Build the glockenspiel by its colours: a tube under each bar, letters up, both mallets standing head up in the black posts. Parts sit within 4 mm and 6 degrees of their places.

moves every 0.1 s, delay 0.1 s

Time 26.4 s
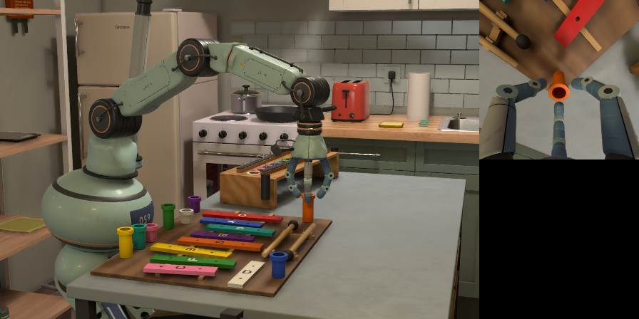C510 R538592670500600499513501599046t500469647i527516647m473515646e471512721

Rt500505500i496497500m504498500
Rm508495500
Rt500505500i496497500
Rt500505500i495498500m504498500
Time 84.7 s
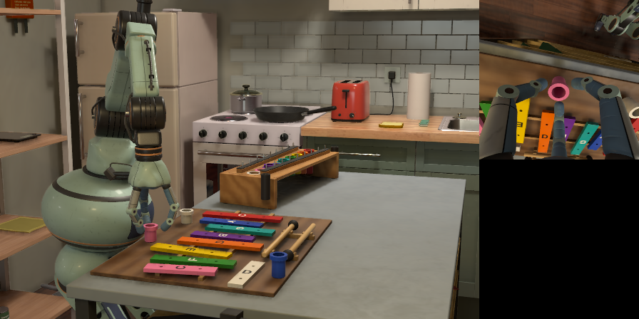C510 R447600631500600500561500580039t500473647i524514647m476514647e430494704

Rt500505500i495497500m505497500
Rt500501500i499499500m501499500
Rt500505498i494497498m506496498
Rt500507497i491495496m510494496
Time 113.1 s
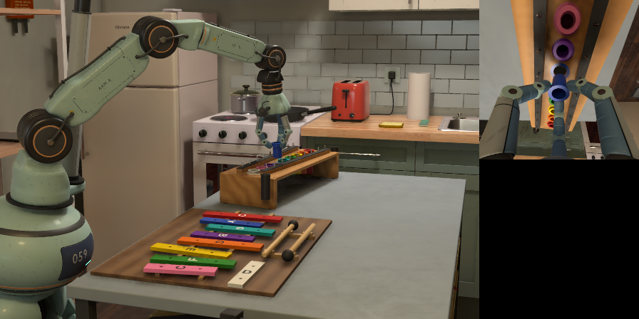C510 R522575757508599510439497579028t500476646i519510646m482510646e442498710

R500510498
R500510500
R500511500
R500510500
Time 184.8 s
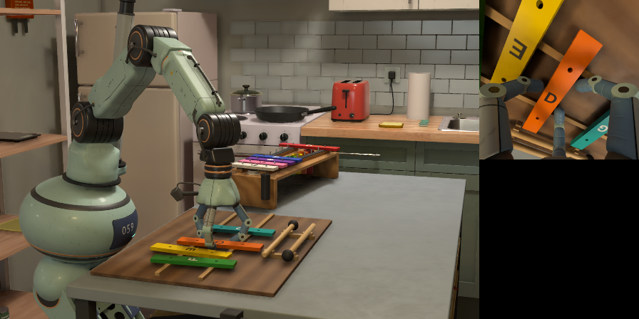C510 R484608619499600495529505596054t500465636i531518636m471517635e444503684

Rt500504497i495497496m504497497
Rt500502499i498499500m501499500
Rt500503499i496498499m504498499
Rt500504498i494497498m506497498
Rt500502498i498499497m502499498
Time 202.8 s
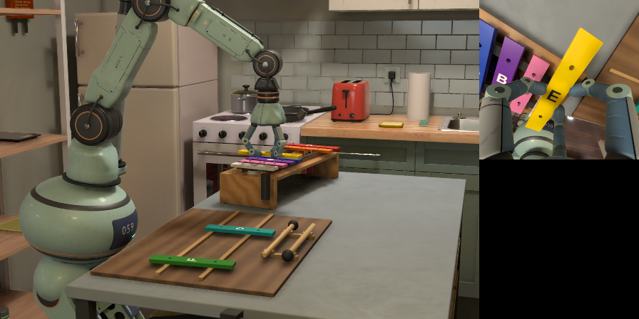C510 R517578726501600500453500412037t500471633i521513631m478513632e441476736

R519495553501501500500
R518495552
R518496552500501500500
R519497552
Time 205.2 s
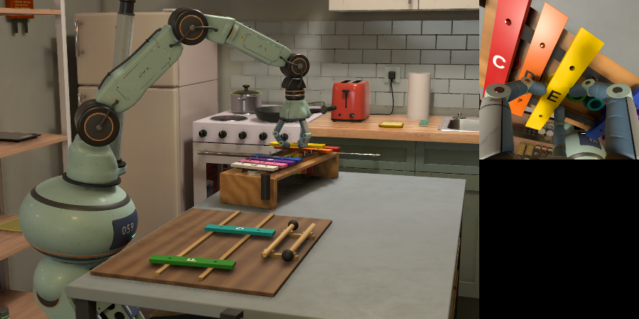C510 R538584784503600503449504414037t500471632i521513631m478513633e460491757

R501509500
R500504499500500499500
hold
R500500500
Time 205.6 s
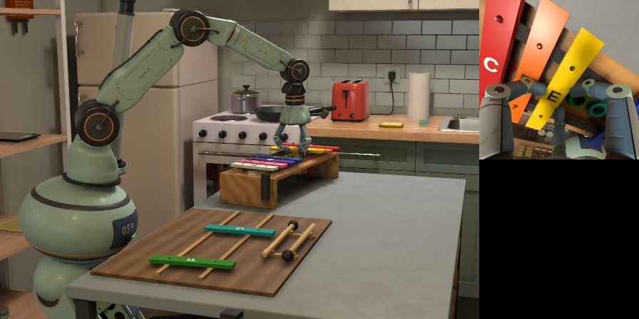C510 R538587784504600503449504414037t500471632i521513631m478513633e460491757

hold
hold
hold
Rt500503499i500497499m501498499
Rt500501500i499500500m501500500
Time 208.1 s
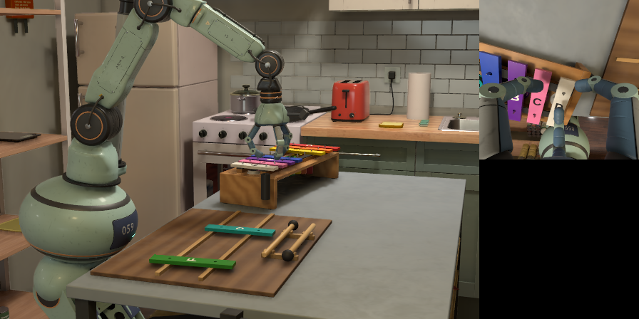C510 R516579717504600500429502430053t500465636i530517636m470517636e440476732

R483506447499506501500
R484506448499506501500
R484507448499505500500
R484507449499505500500
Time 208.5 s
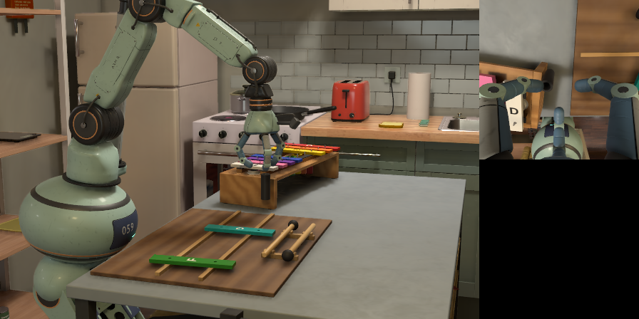C510 R509582695503600499423502436053t500465636i530517636m470517636e439476725

R483507448499506501500
R483507449499506501500
R483508448498506500500
R483508448498505500500
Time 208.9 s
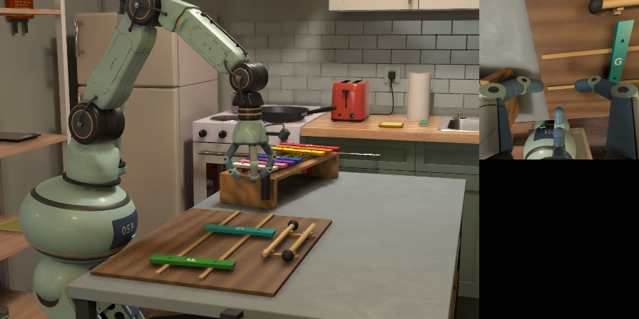C510 R501585672503600498418501443053t500465636i530517636m470517636e439479717

R483508448499505501500
R484508448499506501500
R484508447499506500500
R483508448499506500500
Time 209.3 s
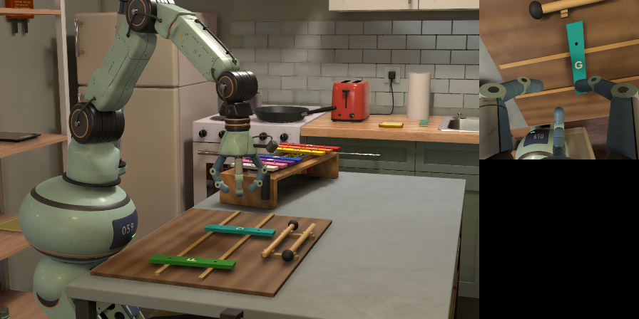C510 R494589649502600497413500450053t500465636i530517636m470517636e440485706

R483508449499506500500
R484509449498505501500
R484509449498505501500
R483509450499505500500
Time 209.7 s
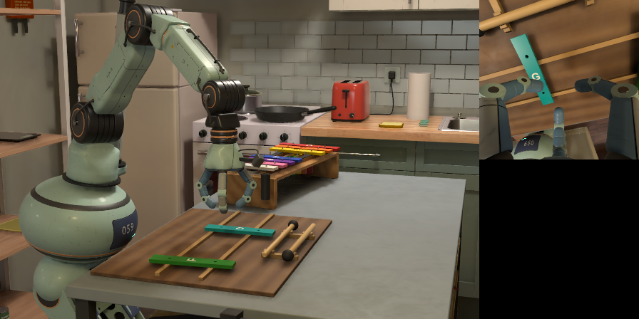C510 R486592627500600496409499457053t500465636i530517636m470517636e441493693

R483509448499506500500
R483509448499506501500
R484509450499505501500
R484510450499505500500
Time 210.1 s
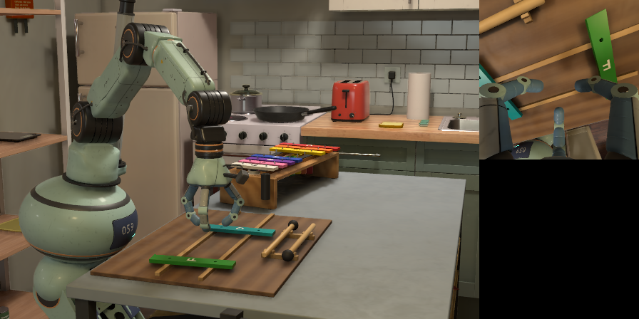C510 R479596605499600496406498465053t500465636i530517636m470517636e439506679

R485509455499505500500
R489507467499504500500
R493504480499503500500
R497501491
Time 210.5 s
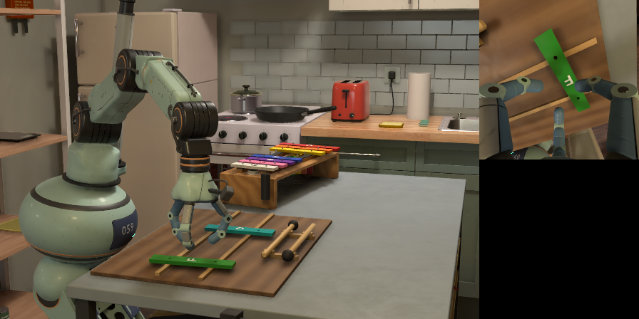C510 R474599590499600495404498471053t500465636i530517636m470517636e437519669

R500500499499500500500
hold
hold
hold
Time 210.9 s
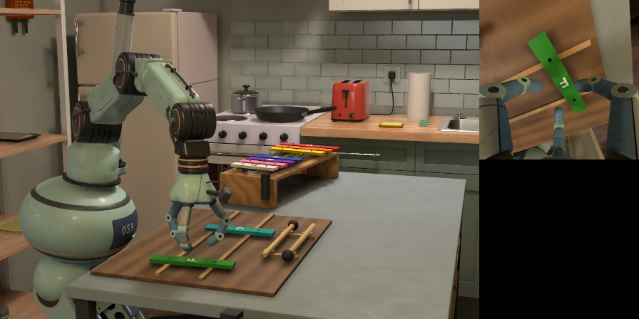C510 R474599589499600495404497471053t500465636i530517636m470517636e437519669

R501508499
R501515499500501500500
R501516499
R500513499
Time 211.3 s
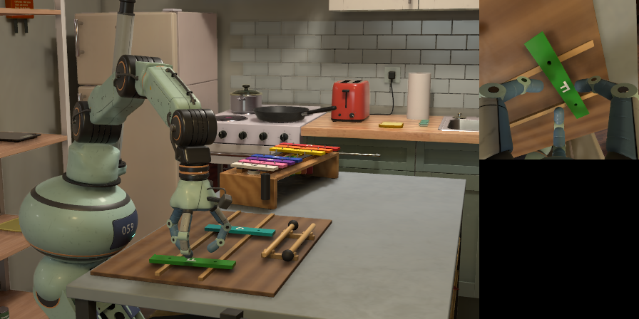C510 R474604589499600495404497472053t500465636i530517636m470517636e438521668

R499512500
R500510500
R500506500
hold
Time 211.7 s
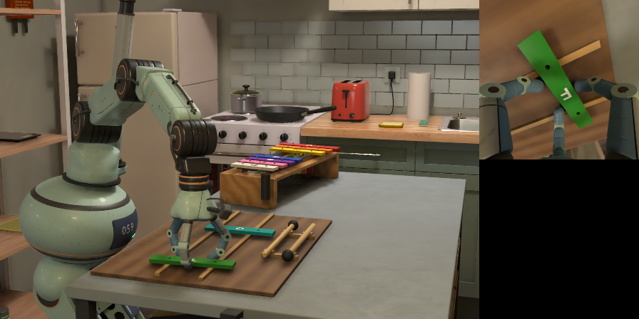C510 R474608589499600495404497472053t500465636i530517636m470517636e438523667

hold
Rt500503498i495497496m505497496
Rt500501500i499499500m501499500
Rt500504499i496498499m504498499
Rt500505498i494497498m506497498
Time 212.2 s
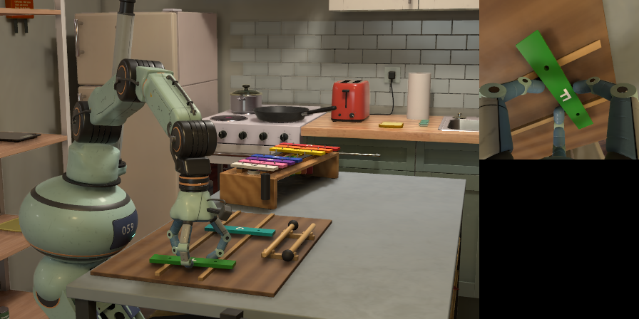C510 R474608589499600495404497472049t500467635i528516635m472516635e438523667

hold
hold
Rt500505497i494496495m505497496
R500500500
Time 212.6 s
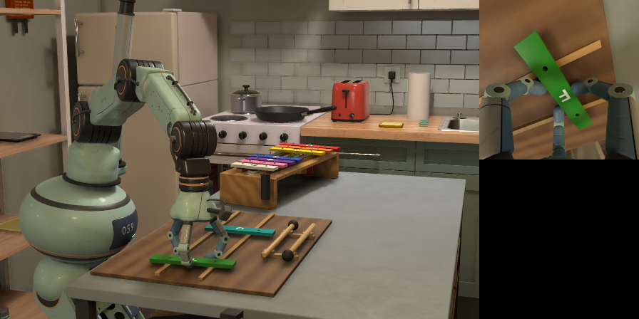C510 R474608589499600495404497472040t500472633i525514633m477513632e438523667

hold
Rt500506499i492495497m507498498
hold
R500499500m506499499
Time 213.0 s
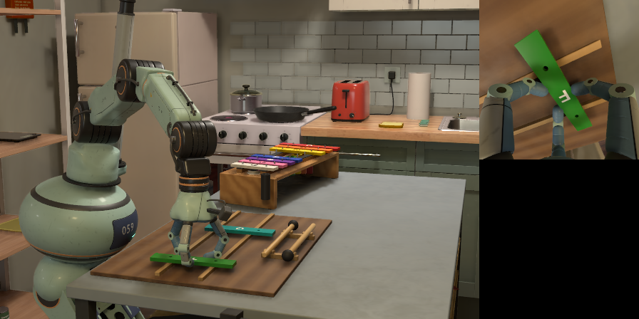C510 R474608589499600495404497472036t500475632i525514633m479510631e438523667

R500496500t500503499
R500491500i491495496m505500499
R501489504500498500500
R503488510500495500500
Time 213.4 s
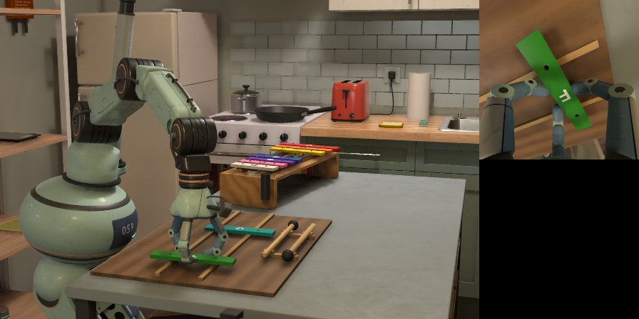C510 R474605590499600495405498470035t500476632i525514633m479510632e438521668

R508486522500489500500
R511485534500484500500m505501498
R512485541500482500500
R513486543501481500500
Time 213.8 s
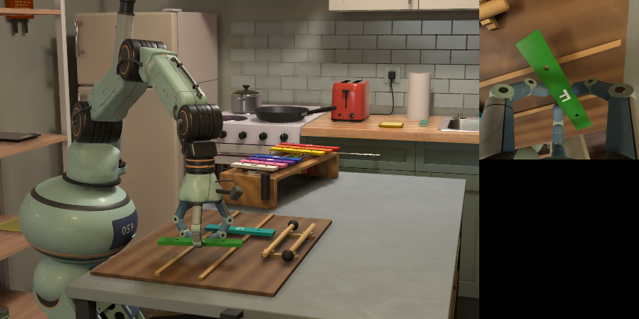C510 R478599603500600494413497452035t500476632i525515633m479510632e439507677

R513488542501481500500
R513488542501481500500m506502498
R514488543501481500500
R514489543501481500500
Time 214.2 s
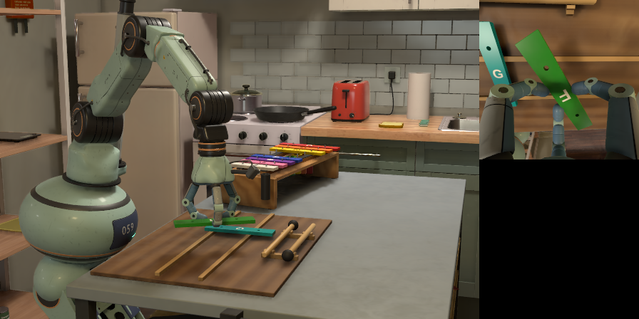C510 R484594621502600495430498428035t500476632i525515633m479511632e440495689

R514490543501481501500
R514490544501481501500
R514490544501481500500
R513490544501481500500
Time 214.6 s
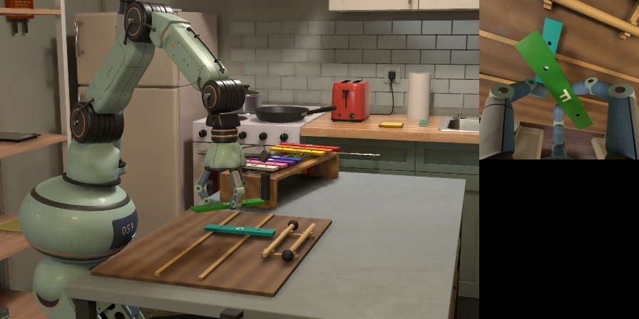C510 R490590640503600496454498411035t500476632i525515633m480511632e440487701

R513490543501481500500
R514490544501481500500
R514491544500481501500
R513492544500481501500
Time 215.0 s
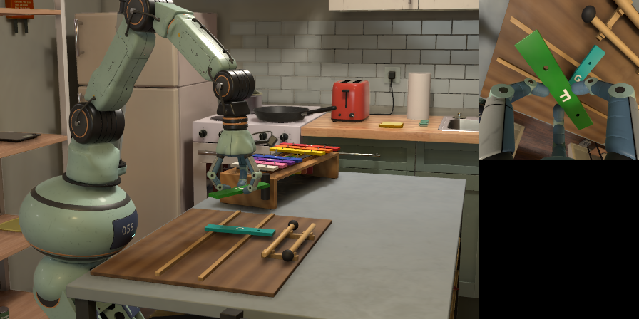C510 R496586659503600497481497402035t500476632i525514633m480511632e439481711

R513492543501481500500
R513492543501481500500
R514492543501481501500
R514492544501481501500
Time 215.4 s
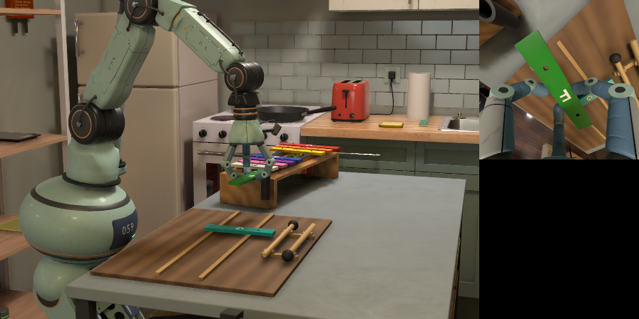C510 R502583678503600498510498401035t500476632i525514633m480511632e438477720

R514492545501481500500
R514493545501481500500
R513493544501481500500t500502499i490495495m505502499
R513493543500482500500
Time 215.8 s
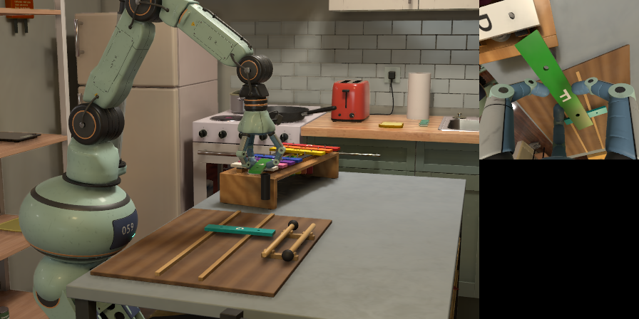C510 R508580698503600499539498408035t500476632i525515633m480511632e437475727

R514493543500482500500
R514494545501481501500
R514494545501481501500
R514494545500481500500
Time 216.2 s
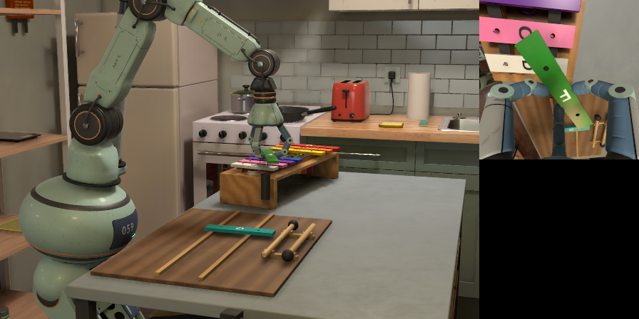C510 R515577717502600500563499422035t500476632i525515633m479512632e439475733

R513495544500481500500
R514496545501480500500
R514496544501481500500
R513497544500481500500
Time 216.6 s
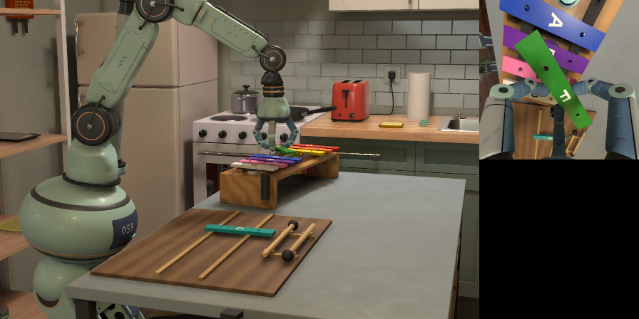C510 R522575739501600500585499447035t500476632i525515633m479512632e442476738

R513497545500481500500
R513498545501481501500
R514500544501481501500
R514502544500481500500
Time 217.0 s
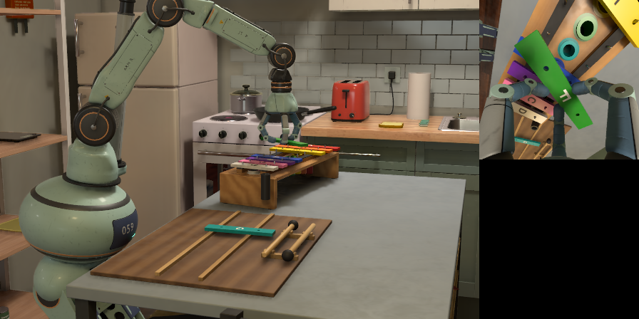C510 R528575758500600500596500473035t500476632i525515633m479512632e448480744

R513505543500482500500
R512508542500482500500
R509512531500485500500
R505513518501489500500
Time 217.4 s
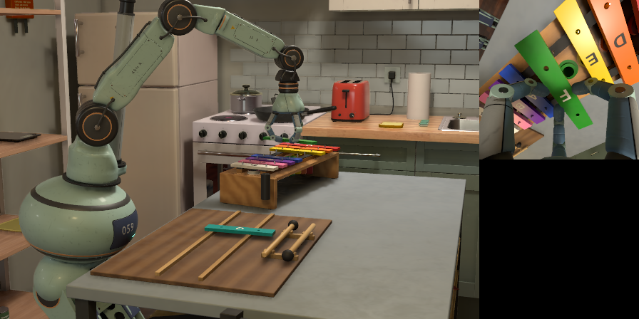C510 R532578772500600499600500496035t500476632i525515633m479512632e454485752

R502509507
hold
R500500500500500499500
hold
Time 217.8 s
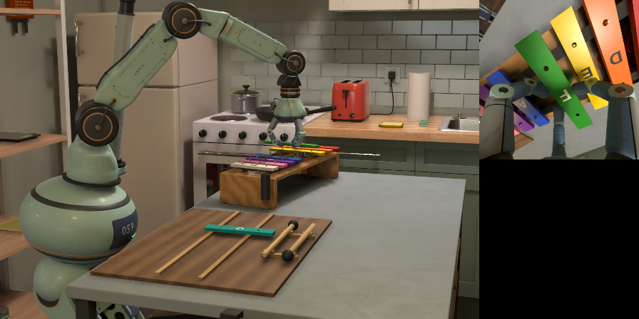C510 R533580774500600500600500500035t500476632i525515633m479512632e455486752

hold
hold
R498503499502499499500
R497506499504499497500t500501499i489495494
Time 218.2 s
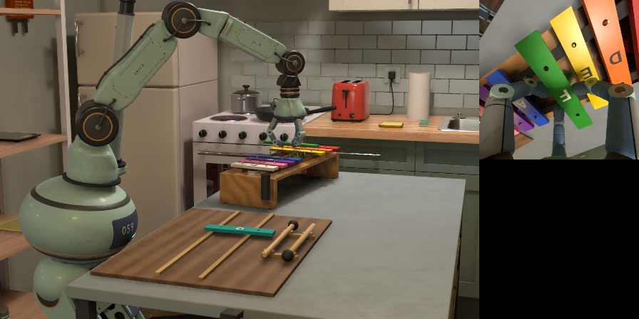C510 R533581774501600501600499501035t500476632i525515633m479512632e455486752

R498507499503499497500
R499507500
R500508500501500500500
R501507500
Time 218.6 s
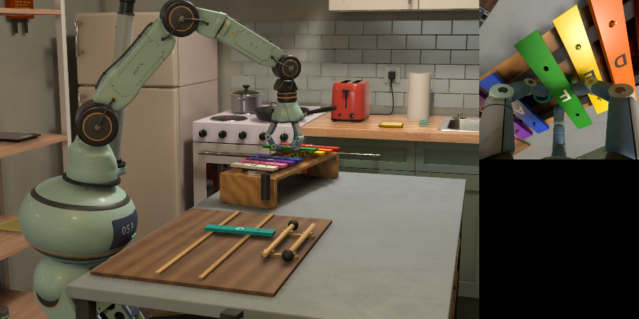C510 R532584774504600504600496502035t500476632i525515633m479512632e454485751

R500507500
R500506500
R500504500
Rm505501498
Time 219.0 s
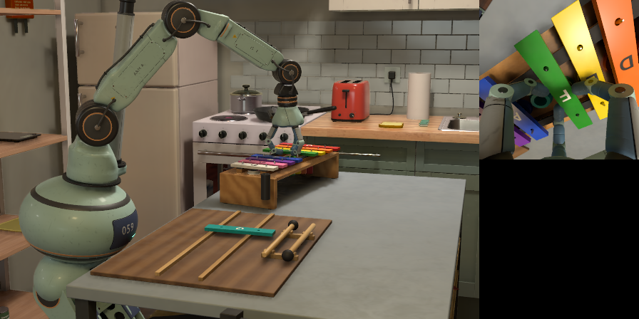C510 R532587774504600504600496502035t500476632i525515633m479511632e455486751

hold
hold
Rt500501500i495498498m503501499
Rt500501500i500500501m501500500
Rt500498500i502501500m498501500
